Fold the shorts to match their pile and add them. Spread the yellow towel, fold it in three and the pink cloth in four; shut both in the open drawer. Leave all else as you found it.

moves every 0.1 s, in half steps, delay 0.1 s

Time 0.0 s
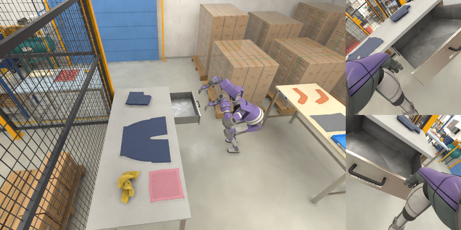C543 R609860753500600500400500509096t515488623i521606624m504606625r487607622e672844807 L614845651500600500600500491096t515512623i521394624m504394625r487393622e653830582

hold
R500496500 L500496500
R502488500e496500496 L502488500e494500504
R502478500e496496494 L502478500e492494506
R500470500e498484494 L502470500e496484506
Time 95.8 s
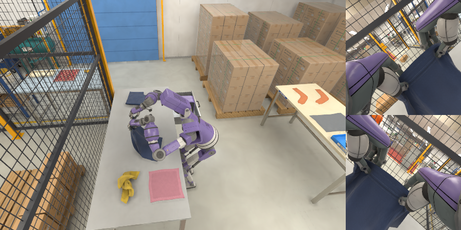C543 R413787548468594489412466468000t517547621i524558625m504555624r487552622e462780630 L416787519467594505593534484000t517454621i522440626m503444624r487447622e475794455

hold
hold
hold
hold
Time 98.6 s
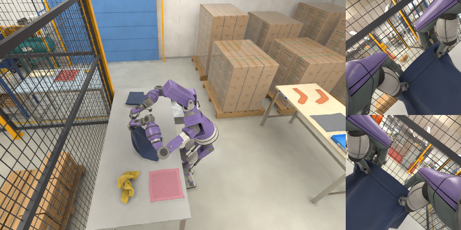C543 R413787548468594489412466467000t517547621i524558625m504555624r487552622e467768633 L416787519467594505593534484000t517454621i522440626m503444624r487447622e485783451

Re512480502 L500498498e516480499
R500498500e510484502 L500498500e513484498
R500496500e508488501 L500496500e510486500
hold
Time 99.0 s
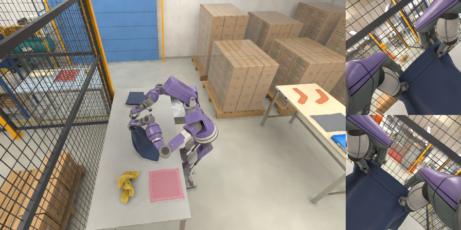C543 R413787548468594489412466468000t517547621i524558625m504555624r487552622e470763634 L416787519467594505593534484000t517454621i522440626m503444624r487447622e489779451

hold
hold
hold
hold
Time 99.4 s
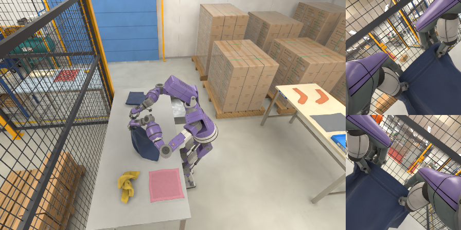C543 R413787548468594489412466467000t517547621i524558625m504555624r487552622e470763634 L416787519467594505593534484000t517454621i522440626m503444624r487447622e489778451

hold
hold
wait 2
B499500500
B490500500
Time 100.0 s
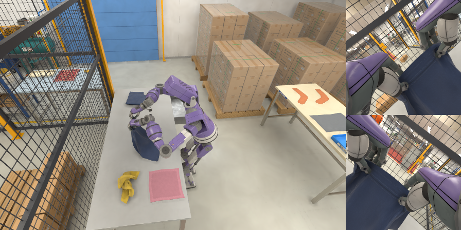C543 R413787548468594489412466467000t517547621i524558625m504555624r487552622e470763634 L416787519467594505593534484000t517454621i522440626m503444624r487447622e489778451

B474500500
B459500500
L514492501 B450500500
B449500500
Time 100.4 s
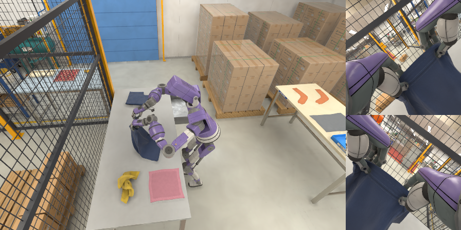C543 R421787549469594489411467467000t517547621i524558625m504555624r487552622e480763635 L424788520467594505593533484000t517454621i522440626m503444624r487447622e499778452

B455500500
B468500500
B485500500
hold
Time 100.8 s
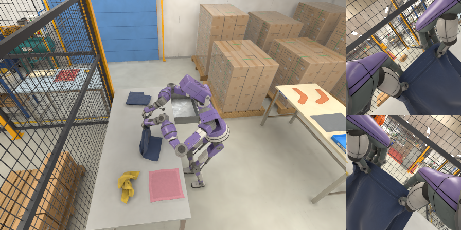C543 R443786550468594489412466468000t517547621i524558625m504555624r487552622e499763636 L446786521466594505593534484000t517454621i522440626m503444624r487447622e518778453

hold
hold
hold
hold
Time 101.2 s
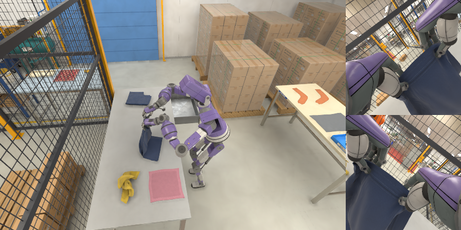C543 R442787550468594489412467468000t517547621i524558625m504555624r487552622e500763636 L445787521467594505593533484000t517454621i522440626m503444624r487447622e519778453

hold
hold
hold
hold
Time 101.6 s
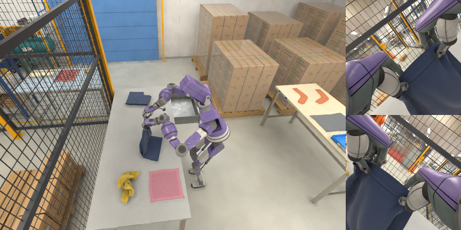C543 R442787550468594489412466467000t517547621i524558625m504555624r487552622e500763636 L445787521467594505593534484000t517454621i522440626m503444624r487447622e519778453

hold
R500500500 L500500500
hold
hold
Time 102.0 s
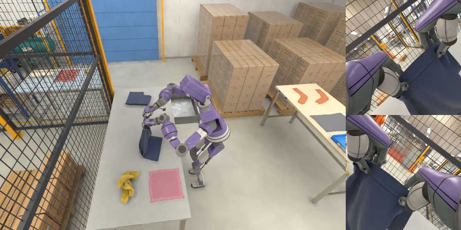C543 R443787550468594489412466468000t517547621i524558625m504555624r487552622e500763636 L446787521467594505593534484000t517454621i522440626m503444624r487447622e519778453

hold
R498500500 L498500500 B499500500
R494500499 L494500499 B498500500
R492498501 L492498499 B496500500
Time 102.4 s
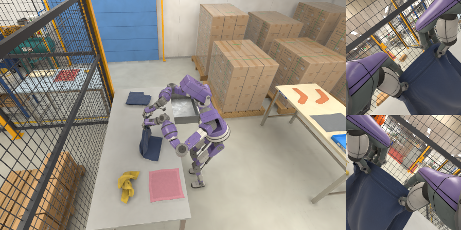C543 R442787550468594489412466468000t517547621i524558625m504555624r487552622e500763636 L445787521467594505593534484000t517454621i522440626m503444624r487447622e519778453

R490498500 L490498500 B494500500
R488498500 L488498500 B493500500
R484498499 L484498499 B492500500
R480498496 L480498498 B490500500
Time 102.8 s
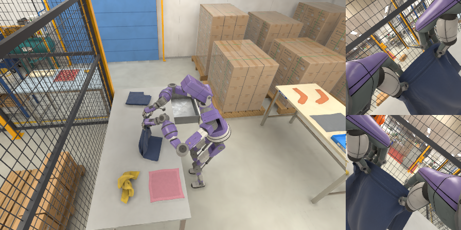C543 R442787551468594489412466468000t517547621i524558625m504555624r487552622e502763635 L445787521467594505593534484000t517454621i522440626m503444624r487447622e521778454

R480500498 L478500498 B489500500
R478498498 L478500498 B488500500
R476498500 L476498498 B487500500
R474500499 L474498497 B486500500
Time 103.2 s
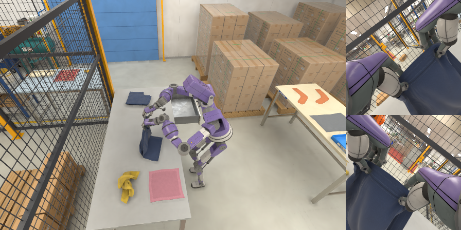C543 R442787550468594489412466467000t517547621i524558625m504555624r487552622e506763634 L445787521467594505593534484000t517454621i522440626m503444624r487447622e524778457

R470500496 L470500496 B485500500
R470498496 L470500496 B485500500
R470498498 L470498496 B485500500
R468500498 L468500498 B484500500
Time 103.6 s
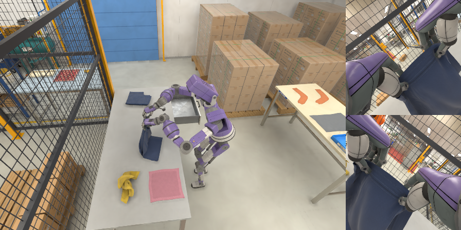C543 R442787550468594489412467468000t517547621i524558625m504555624r487552622e511763632 L445787521467594505593534484000t517454621i522440626m503444624r487447622e528777459

R468500498e493492484 L468500498 B483500500
R468498496 L468498496 B483500500
R468498498 L468498496 B483500500
R468498498 L468500496 B484500500
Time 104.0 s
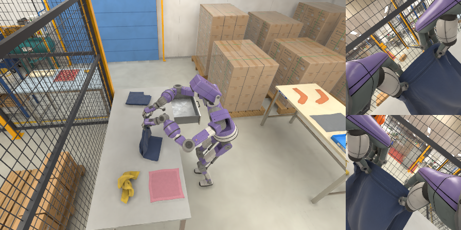C543 R442787550468594489412467467000t517547621i524558625m504555624r487552622e516762629 L445787521467594505593533484000t517454621i522440626m503444624r487447622e533776463

R468498498 L468500498 B484500500
R466500498 L466500498 B484500500
R470498498 L472498497 B485500500
R472498497 L472498497 B485500500
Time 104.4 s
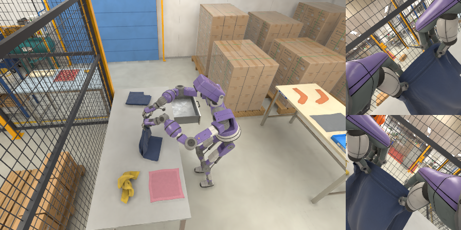C543 R442787550469594489412467467000t517547621i524558625m504555624r487552622e522762625 L445787521467594505593533484000t517454621i522440626m503444624r487447622e537775468

R474500497 L472500497 B486500500
R476500500 L476500498e490488510 B487500500
R476500500 L476498498 B488500500
R478500498 L478500498 B489500500
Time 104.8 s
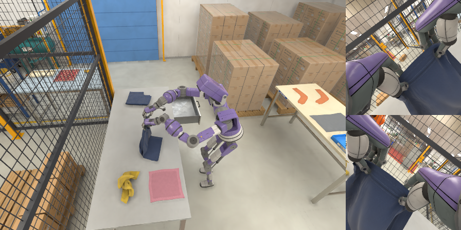C543 R442787550468594489412466467000t517547621i524558625m504555624r487552622e527761622 L445787521467594505593534484000t517454621i522440626m503444624r487447622e541773471

R482498499 L482500499 B491500500
R484498499 L484500497 B492500500
R486500499 L486500497 B493500500
R490500500 L490500500 B495500500
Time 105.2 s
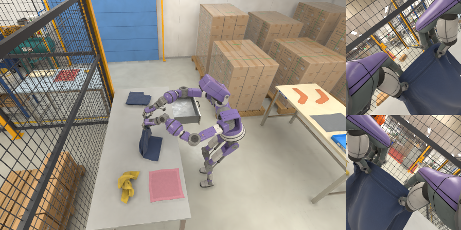C543 R442787550468594489412466467000t517547621i524558625m504555624r487552622e530761619 L445787521467594505593534484000t517454621i522440626m503444624r487447622e544772474

R492498501 L494498501 B496500500
L494500499
hold
hold
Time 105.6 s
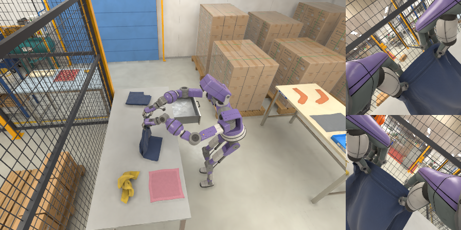C543 R442787550468594489412466468000t517547621i524558625m504555624r487552622e531761617 L445787521467594505593534484000t517454621i522440626m503444624r487447622e545771476

hold
R500500500
hold
hold
hold
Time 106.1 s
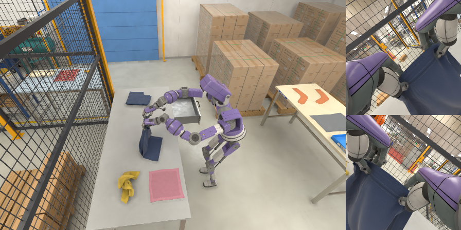C543 R442787550468594489412466468000t517547621i524558625m504555624r487552622e531761617 L445787521467594505593534484000t517454621i522440626m503444624r487447622e545771476

hold
hold
hold
R508506501500500502500 L508506501
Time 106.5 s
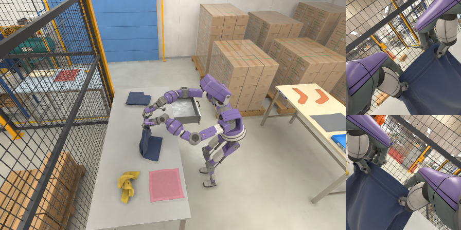C543 R442787550468594489412466468000t517547621i524558625m504555624r487552622e531761617 L445787521467594505593534484000t517454621i522440626m503444624r487447622e545771476

R518514501 L516514501502500502500
R528524501497500504500 L528524503501500506500
R536530503497500506500 L536528503501500506500
R544536504497500508500 L542536504501500506500
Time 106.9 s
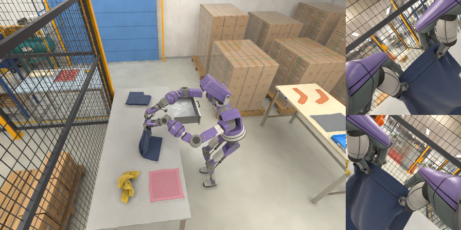C543 R447791550466593488412464468000t517547621i524558625m504555624r487552622e532764621 L450791522464593506592536484000t517454621i522440626m503444624r487447622e547775473

R548540505497500508500t502522488 L546540504502502509500
R552546504497500508500 L552546506502502509500
R552546504496500509500 L552544506502500509500
R550544503496500509500e523536531 L550544505502500509500
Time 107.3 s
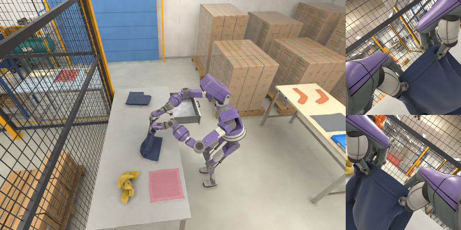C543 R457800551460591486415457469000t517547621i524558625m504555624r487552622e536772629 L460800523458591507589542484000t517454621i522440626m503444624r487447622e554784466

R550544503497500508500 L548546503502500509500
R550546503497500508500 L550546503502500511500
R552548504496500509500 L552546506502500511500i498521492e542536479
R552546506496500509500 L552546506502500509500
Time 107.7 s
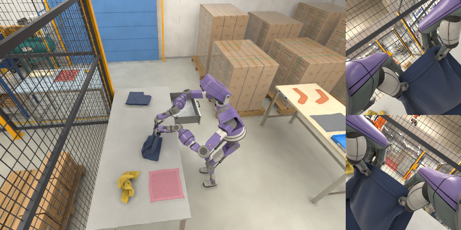C543 R468809552454587483418451470000t517547621i524558625m504555624r487552622e542781635 L470809523451587508586549485000t517453621i522440626m503444624r487447622e563793461

R550544505497500508500 L550546505501502508500m501508497r500501500
R550548503497500508500 L550548503500502510500t502478489
R548546503498500510500e532536514 L548546503502500511500
R550546503498500510500e534536514 L550548503502500509500r500501500
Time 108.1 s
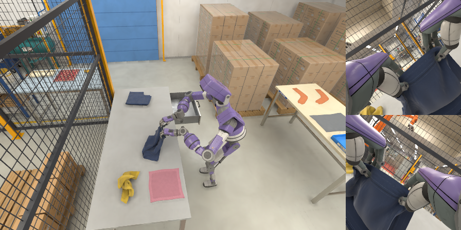C543 R479819553448583481422445472000t517547621i524558625m504555624r487552622e549790640 L481819524445583510582556485000t517454621i523441626m504445624r487448622e573801457

R550544505496500509500e536538513 L550544505502500509500i496521491m501508496
R550548505496500509500e537538511 L548546505502500511500t502477488
R548546503496500509500e537536509 L548546505502500511500
R548546503496500509500e539536507 L550548503502500511500t504477488
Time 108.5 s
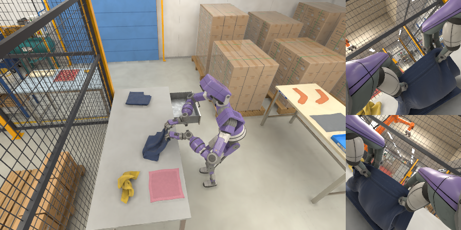C543 R490829553442579479426438473000t517547621i524558625m504555624r487552622e557799642 L492829525439578511577562486000t515454621i517440626m504444625r487449622e585809457

R550546505496500511500e541536508 L550548503502500511500
R550548505496500511500e542534506 L548546503502500511500
R548548505496500511500e540532503 L548546503502500511500
R548548503496500511500e540530501 L550548503502500513500
